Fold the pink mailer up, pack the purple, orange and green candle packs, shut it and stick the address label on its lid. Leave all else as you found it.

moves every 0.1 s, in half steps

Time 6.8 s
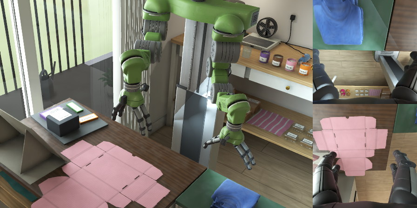C531 R487697539500600501579500439126t518425646i518575646m482575646r482425646e497654613 L587738544500600500421500561126t518601627i518398629m482398629r482602629e586703616

Rt500477485i500524486m500524486r500476486
Rt500478483i500523484m500523484r500477484
hold
Rt500495494
hold
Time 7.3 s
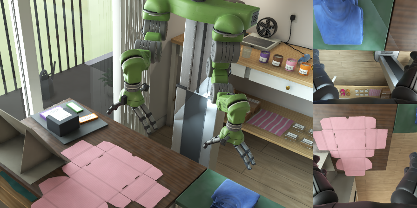C531 R487697539500600500579500439126t518400627i518600630m482600630r482400630e497654613 L587738544500600500421500561126t518601627i518398629m482398629r482602629e586703616

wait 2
R495498505499498502500
R485498502498496506500
R469498498497492512500
R454498496495490517500
R438494491494486523500
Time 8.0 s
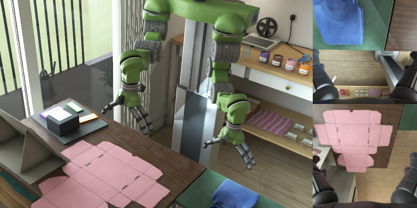C531 R481697537492600499582505443126t518400627i518600630m482600630r482400630e496654613 L587738544500600500421500561126t518601627i518398629m482398629r482602629e586703616

R425490488492480529500e491498502
R411484486492476535500e489496503
R399478483493472542500e487500503
R389468480496470546500e487504503
R382456478496466553500e485504502
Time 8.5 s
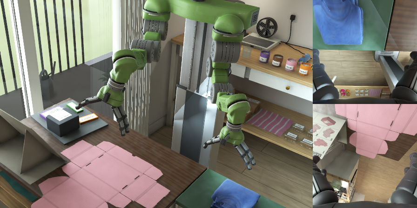C531 R456692532463592488587530462126t518400627i518600630m482600630r482400630e493653613 L587738544500600500421500561126t518601627i518398629m482398629r482602629e586703616

R376444476498464560500e484504504
R374430474503462565500e484504504
R379414471506460570500e482504503
R384400468511458574500e482506505
R396392470514458576500e480508505
